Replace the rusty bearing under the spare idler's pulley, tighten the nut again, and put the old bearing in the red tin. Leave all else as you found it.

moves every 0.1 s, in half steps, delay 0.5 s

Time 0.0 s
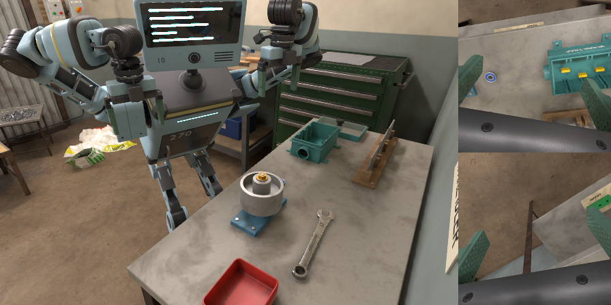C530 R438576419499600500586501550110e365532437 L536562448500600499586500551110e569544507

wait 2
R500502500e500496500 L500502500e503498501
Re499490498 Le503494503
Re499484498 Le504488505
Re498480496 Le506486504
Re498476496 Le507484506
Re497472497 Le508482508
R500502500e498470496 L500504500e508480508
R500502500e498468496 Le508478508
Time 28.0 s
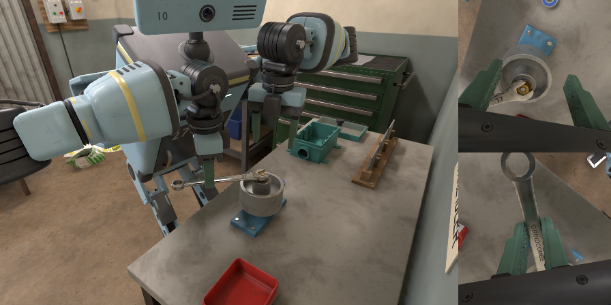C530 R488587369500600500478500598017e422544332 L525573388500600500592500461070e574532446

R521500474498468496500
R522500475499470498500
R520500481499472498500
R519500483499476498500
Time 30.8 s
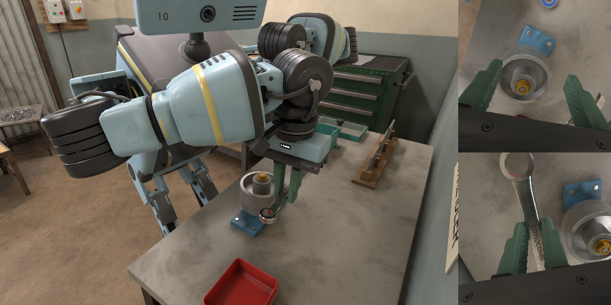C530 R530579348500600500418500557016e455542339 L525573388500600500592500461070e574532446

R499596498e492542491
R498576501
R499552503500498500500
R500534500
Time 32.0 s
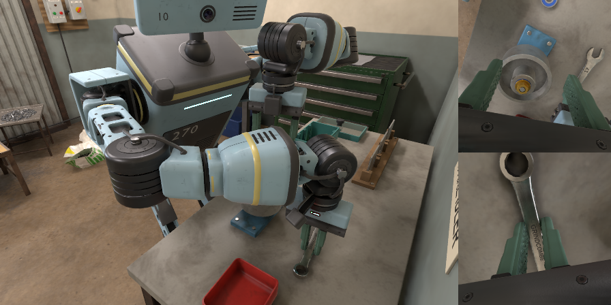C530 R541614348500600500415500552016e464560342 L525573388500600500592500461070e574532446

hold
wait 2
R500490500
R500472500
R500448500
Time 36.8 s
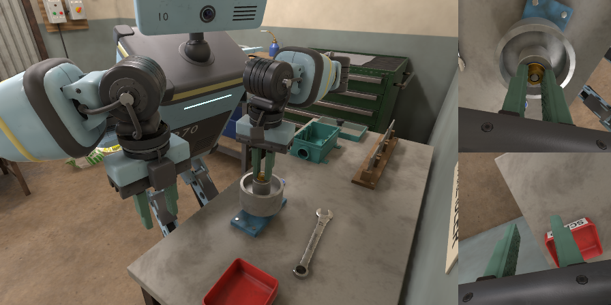C530 R471578334500600500574500567035e397545335 L518587375500600500413500549016e567546433

R502500499 L502498499499388498500
L502498499500388500500
L502498499500388500500e497480503
L502498499501388497500
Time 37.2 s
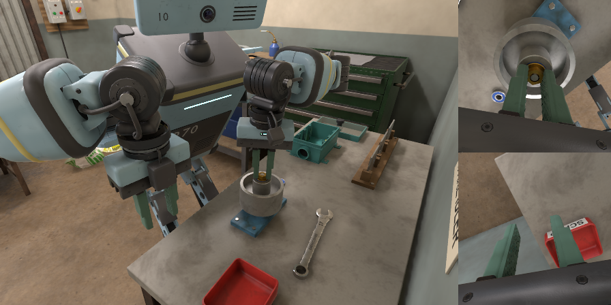C530 R471578334500600500574500567035e397546335 L518587375500600500400500495016e567544434

L502498499501388497500
L502498499500388500500e494478502
L502498499500388500500
L502498499502388499500
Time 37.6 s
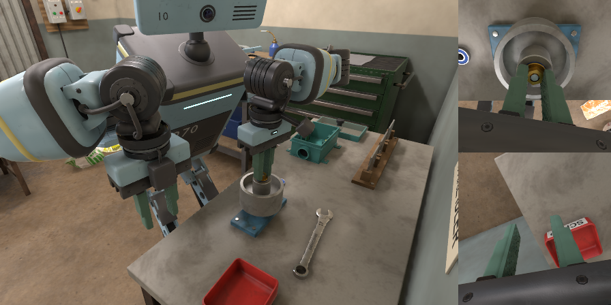C530 R471578334500600500574500567035e397545335 L518587375499600500437500422016e567541435

L502498499502390499500e493478503
L502498499501388497500
L502498499499388498500
L502498499500388500500e492472508
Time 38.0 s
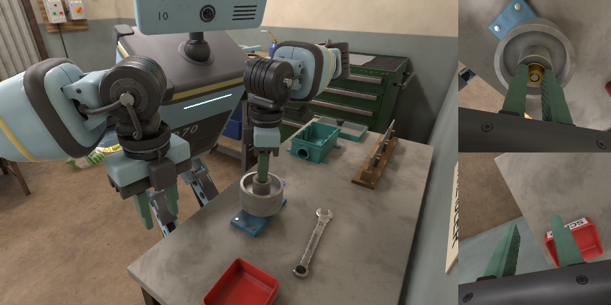C530 R471578334500600500574500567035e397545335 L518587375500600500516500401016e566537436

L502498499500388500500
L502498499501388497500
L502498499501388497500e487472505
L502498499499388498500
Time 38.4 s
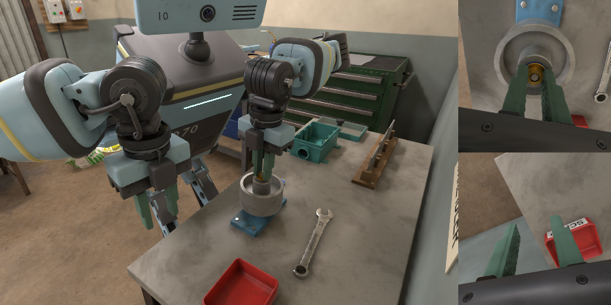C530 R471578334500600500574500567035e397545335 L518587375500600500584500447016e565533436

L502498499499390498500e486470508
L502498499500390500500
L502496499501388497500e482468508
L502496499501386497500
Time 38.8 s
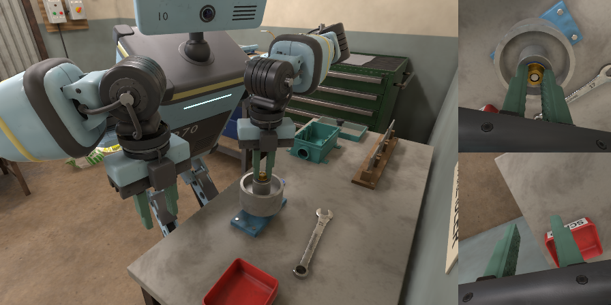C530 R471578334500600500575500567035e397545335 L518587375500600501596500527016e563527438

L502496499499390498500
L502496499499402498500e491486504
L502496499500418500500
L502496499500450500500
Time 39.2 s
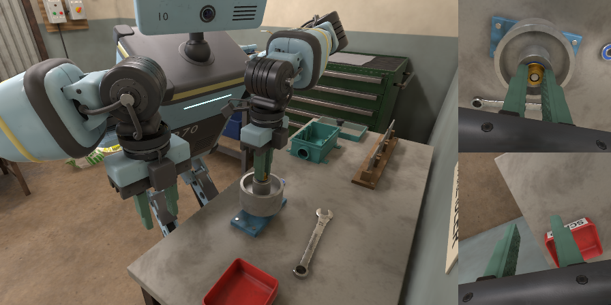C530 R471578334500600500574500567035e397545335 L518587375499600500554500584016e561523439

hold
hold
hold
L502496499499500498511
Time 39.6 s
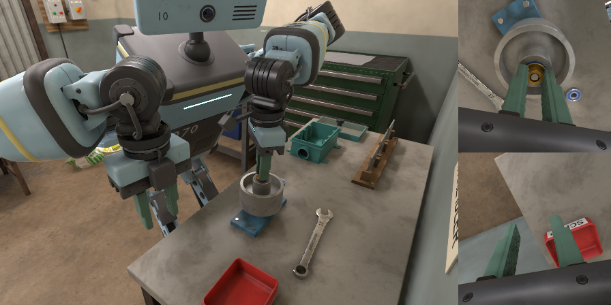C530 R471578334500600500574500567035e397545335 L518587375500600500476500597016e558518440

hold
L501500502502502499500
L498502501
L498500501500520500500
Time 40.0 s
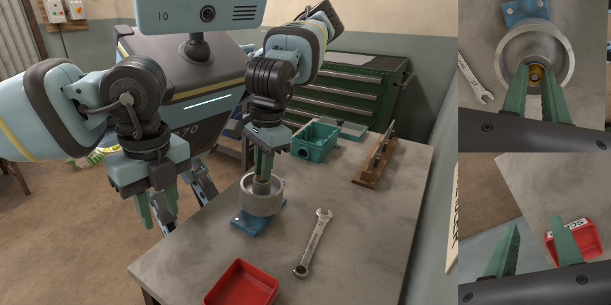C530 R471578334500600500574500567035e397545335 L518587375499600500455500589016e557517440

L498500501500554500500
L500502500500584500500e516522496
L502502499501602502500
L500500500501610502500e517528495
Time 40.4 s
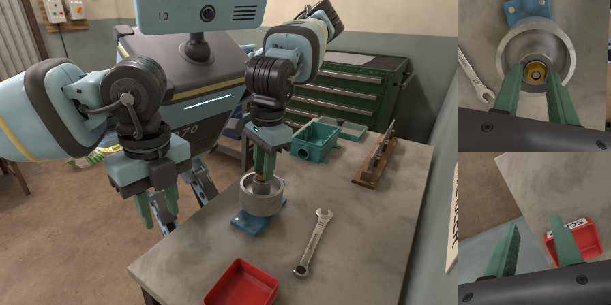C530 R471578334500600500574500567035e397545335 L518586375500600500455500589027e557517440

L500500500498610501500
L500500500498610501500
L500500500500610500500e510524493
L500500500500612500500
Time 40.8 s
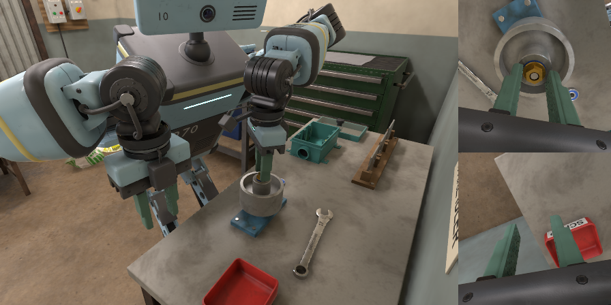C530 R471578334500600500574500567035e397545335 L518586375500600500490500599027e559520439

L498500501500612500500
L500502500500610500500e506522493
L502502499500610500500
L500500500500610500500e505518496
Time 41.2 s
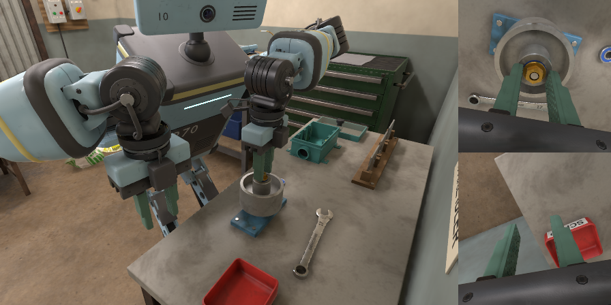C530 R471578334500600500574500567035e397545335 L518586375499600500574500567027e563528438

L500500500500610500500
L500500500500612500500
L500500500500612500500e506518498
L500502500500610500500
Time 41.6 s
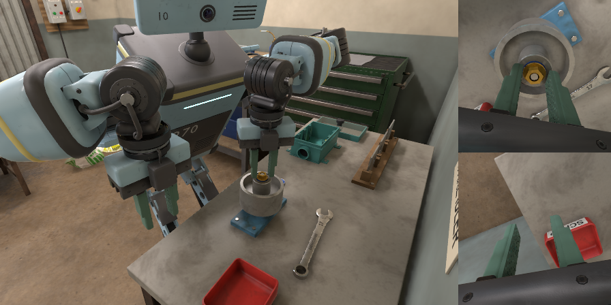C530 R471578334500600500574500567035e397545335 L518586375500600500600500490027e565533436

L500500500500610500500e503516497
L500502500500612500500
L499500498500612500500e501512497
L500500500500610500500
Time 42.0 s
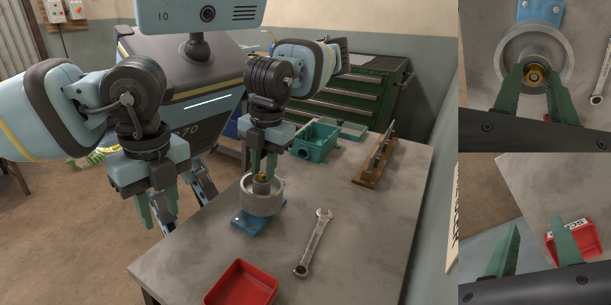C530 R471578334500600500574500567035e397545335 L518587375500600500559500419027e566538435

L500498500500610500500
L500500500501610502500e501512497
L500502500501612502500
L500502500498606501500
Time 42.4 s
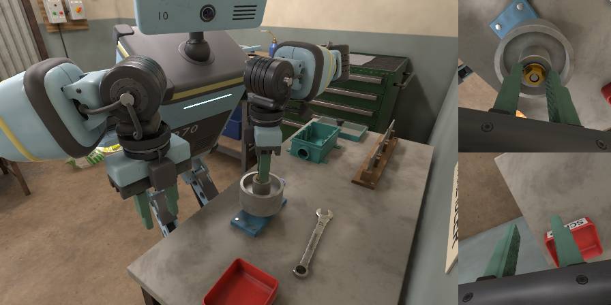C530 R471578334500600500574500567035e397545335 L518587375500600500480500402027e567541434

L498502501498594501500
L500500500500566500481e500502500
L500500500500530500500
hold
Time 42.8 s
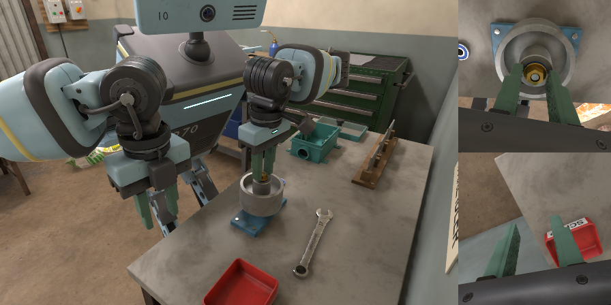C530 R471578334500600500574500567035e397545335 L518586375500600500414500449027e567544434

L502498499500500500500
hold
hold
L500498500500478500500
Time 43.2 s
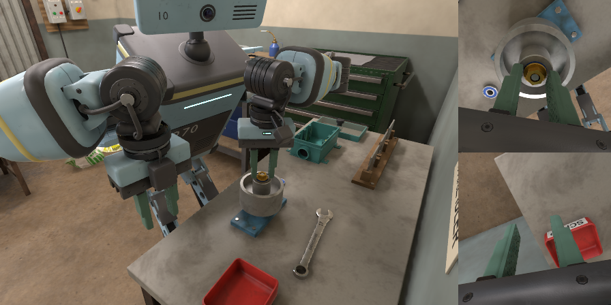C530 R471578334500600500574500567035e397545335 L518587375500600500400500505019e567546434

L500498500500442500500
L502498499500414500500
L502498499500396500500e499484503
L502498499501388497500
L502498499502386499500
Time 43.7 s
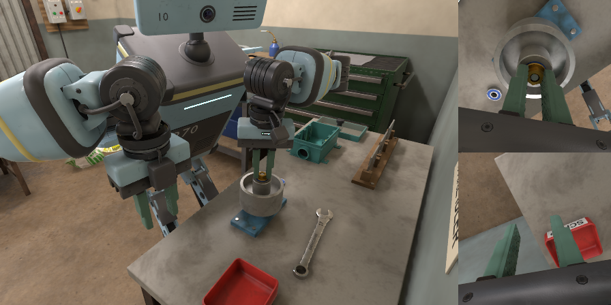C530 R471578334500600500574500567035e397545335 L518587375500600500400500504016e567546434

L502498499500384500500e496482502
L502498499499384498500
L502498499501384497500e495476504
L502498499502386499500
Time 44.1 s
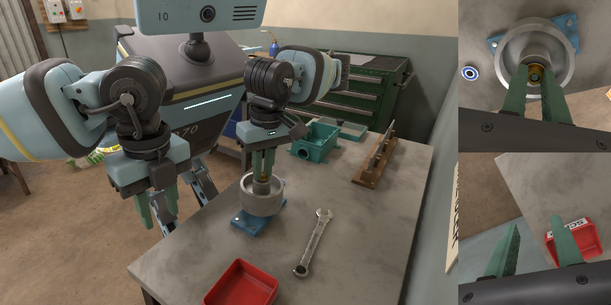C530 R471578334500600500574500567035e397545335 L518587375500600500413499450016e567544434

L502498499502386499500
L502498499502384499500e496478506
L502498499501384497500
L502498499501384497500e493476505
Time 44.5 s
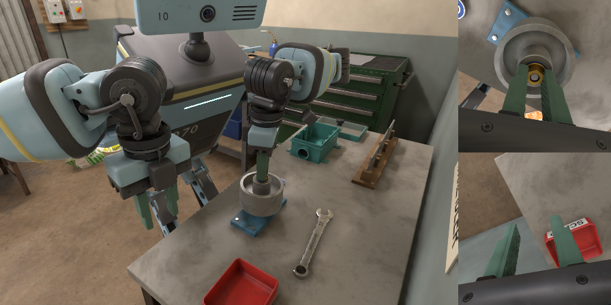C530 R471578334500600500574500567035e397545335 L518587375500600500492500400016e567540435

L502496499500386500500
L502496499500386500500e495474509
L502496499500384500500
L502496499499384498500e489472505
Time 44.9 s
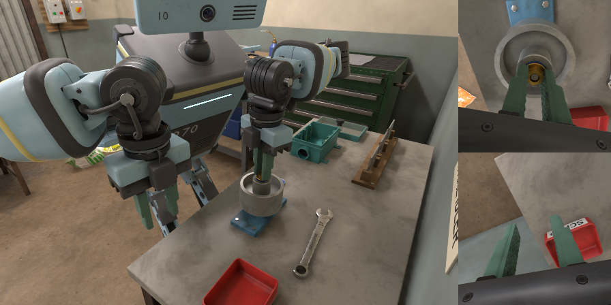C530 R471578334500600500574500567035e397545335 L518587375500600500571500429016e566536436

L502496499501386497500
L502496499502386499500e485468506
L502496499500386500500
L502496499499384498500
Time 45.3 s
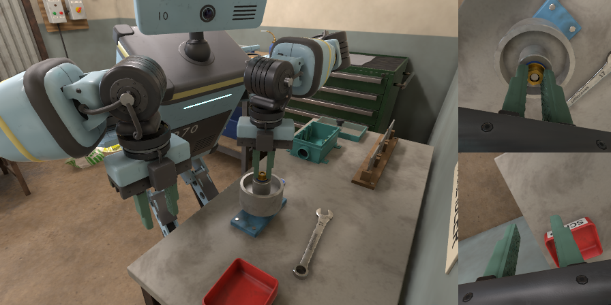C530 R471578334500600500574500567035e397545335 L518587375500600500600500508016e565531437

L502496499499384498500e482466508
L502496499499384498500
L502496499501392497500
L502496499502404499500e479470507
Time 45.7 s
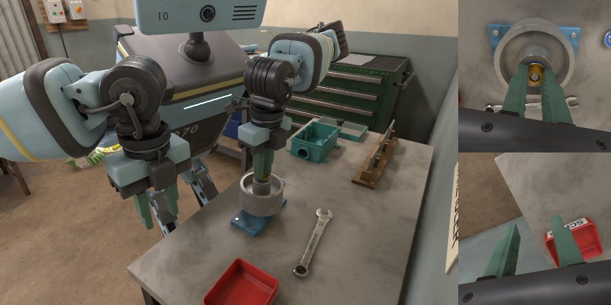C530 R471578334500600500574500567035e397545335 L518587375499600500559500581016e562525438

L502496499500432500500
L502496499499468498500
hold
hold
